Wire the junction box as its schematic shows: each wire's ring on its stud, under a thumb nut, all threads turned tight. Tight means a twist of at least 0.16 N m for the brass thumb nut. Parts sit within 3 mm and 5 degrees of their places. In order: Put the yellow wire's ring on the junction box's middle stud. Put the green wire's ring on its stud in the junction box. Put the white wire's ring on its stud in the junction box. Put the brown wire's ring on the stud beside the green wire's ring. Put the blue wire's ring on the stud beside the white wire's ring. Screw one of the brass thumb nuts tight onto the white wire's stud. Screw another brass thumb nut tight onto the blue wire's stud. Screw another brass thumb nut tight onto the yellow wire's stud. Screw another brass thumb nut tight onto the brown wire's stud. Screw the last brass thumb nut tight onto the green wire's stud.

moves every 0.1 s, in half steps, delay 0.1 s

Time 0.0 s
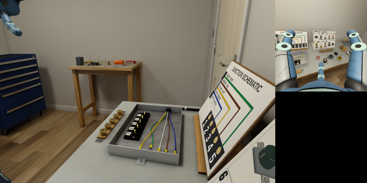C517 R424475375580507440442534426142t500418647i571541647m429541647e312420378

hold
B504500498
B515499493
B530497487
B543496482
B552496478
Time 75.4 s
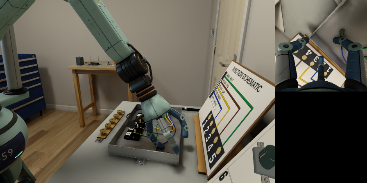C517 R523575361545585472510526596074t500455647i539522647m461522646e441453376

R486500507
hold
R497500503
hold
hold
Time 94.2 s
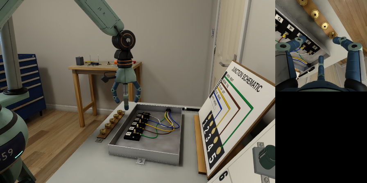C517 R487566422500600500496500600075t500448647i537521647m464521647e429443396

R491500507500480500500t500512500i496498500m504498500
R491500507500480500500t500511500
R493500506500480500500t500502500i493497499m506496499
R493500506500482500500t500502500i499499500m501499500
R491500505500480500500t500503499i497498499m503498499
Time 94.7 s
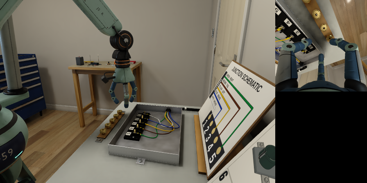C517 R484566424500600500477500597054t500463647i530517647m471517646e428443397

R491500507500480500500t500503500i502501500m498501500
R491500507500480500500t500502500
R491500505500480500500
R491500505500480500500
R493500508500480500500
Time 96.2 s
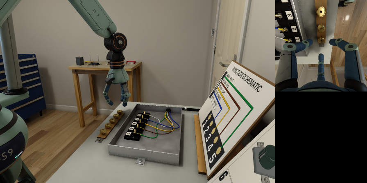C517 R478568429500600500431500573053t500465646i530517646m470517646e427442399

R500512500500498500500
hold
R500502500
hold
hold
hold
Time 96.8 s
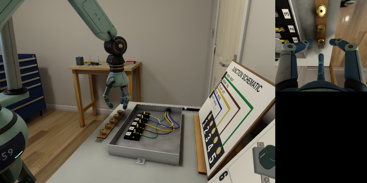C517 R478571429500600500430500572053t500465646i530517646m470517646e428443400

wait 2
R500504500t500505500i496498500m503498500
R498508499
R498516499t500505500m503498500
R500520500t500505500i496498500m503498500
R500522500i496498500m503498500
R500522500i497498500m503498500
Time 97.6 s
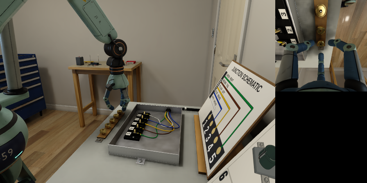C517 R478574429500600500430500572043t500471646i526515646m474515646e429445400

R500518500i499499500m501500500
R500512500t500505498i494496498m506497498
Rt500502500i498499500m502499500
Rt500505499i493496498m507496498
R500500500t500499501i500500501m499500501
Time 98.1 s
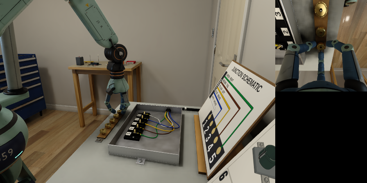C517 R478578429500600500430500572031t500477645i520512645m479512645e431447401

Rt500504499i495497499m505497499
Rt500503501i499499502m501499502
Ri498499501m502499501
Rt500503501i498499501m502499501
Rt500504500i496498500m504498500
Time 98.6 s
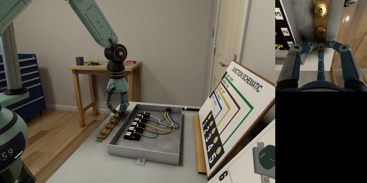C517 R478578429500600500430500572024t500480646i517510646m482510646e431447401

Rt500505500i496498500m504498500
Rt500499500i500499500m504498500
Rt500501499i498499499m501500500
Rt500507497i492495496m506496497
Rt500512495i486492493m511493494
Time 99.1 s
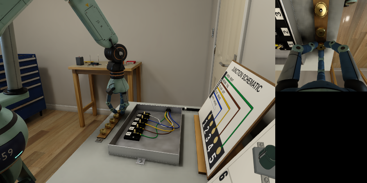C517 R478578429500600500430500572020t500482647i516509647m485509647e431447401

Rt500513494i485491491m513492492
Ri486491492
Rt500509496i489492494m511494494
Rm510495495
hold
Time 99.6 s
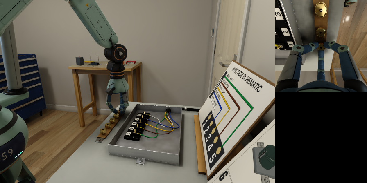C517 R478578429500600500430500572017t500484646i514509646m486508646e431447401

hold
R500496500
R500490500
R500478500
R503470499
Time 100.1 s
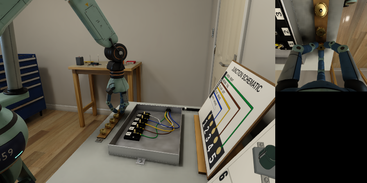C517 R478577429500600500430500572017t500483646i514509647m486508646e431446401

R512464496500488500500
R527460492500472500500
R554464483500448500500
R577472475498426499500
R589484471498414499500t500510495i488491493m510494494
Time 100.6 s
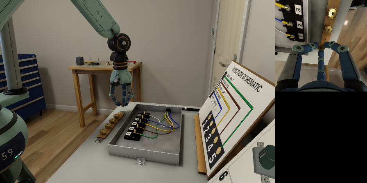C517 R484568427500600500417500555017t500484646i514509647m486508646e429444398

R589492471500414500500t500511495i486491492m512493493
R572500477500430500500t500513494i485490491m514492492
R549504485501450498500i484489490m514491492
R525504493499474497500
R507500499499490497500
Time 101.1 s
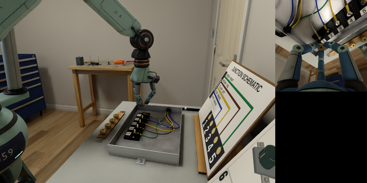C517 R504566421499600500400499491016t500484646i514508646m486508646e438452396

R500500500t500509496i489492494m509495495
hold
hold
hold
hold
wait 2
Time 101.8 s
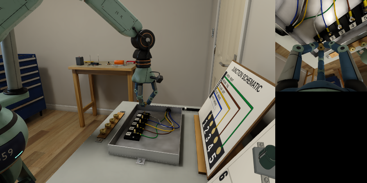C517 R505566420500600500401500487017t500483646i514508646m486508646e438453396

R500504500
R500508500
R500512500
R500516500
R500518500
R502518501
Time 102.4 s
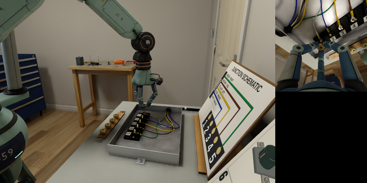C517 R505569420500600500401500487017t500483646i514508646m486508646e439454396

R500516500
R500512500
R500510500
R500510500
R500510500
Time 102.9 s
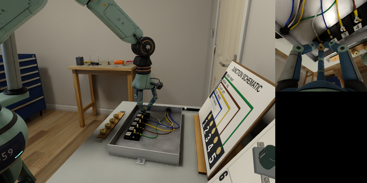C517 R505573420500600500401500487017t500483646i514508646m486508646e441456397

R500508500
R500506500
hold
hold
hold
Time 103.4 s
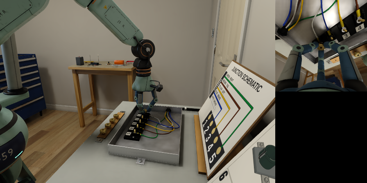C517 R505575420500600500401500487017t500483646i514508646m486508646e442457397

R500500500502546501500
R500500500502592501500i491492494m508495496
R500500500500610500500i490492494
R500500500500612500500i489492494m509494496
R500500500502610501500t500511495i487492493m510493495
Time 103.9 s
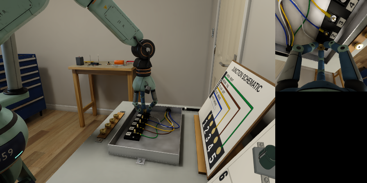C517 R505575421501600500413501549017t500483646i515508646m486508646e442457397

R500500500502610501500
R498502499502610501500
R498500499502612501500
R498500499501612503500
R500500500501612503500
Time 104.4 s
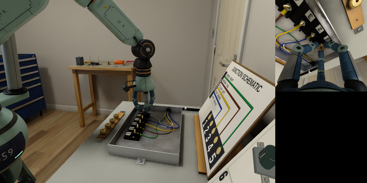C517 R505575420501600500498500600017t500483646i514508646m485508646e442457397

R498500499500612500500
R497500501500612500500
R497500501502610501500
R499502502502612501500i489491494
R499500502502612501500
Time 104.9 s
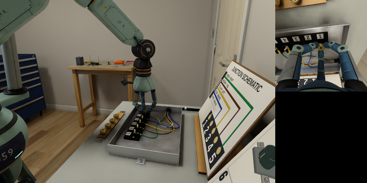C517 R505575420500600500585500553017t500484646i514508646m485508646e442457397

R499500502502612501500
R499502502502612501500
R499500502500610500500
R499500502500612500500
R499500502502612501500
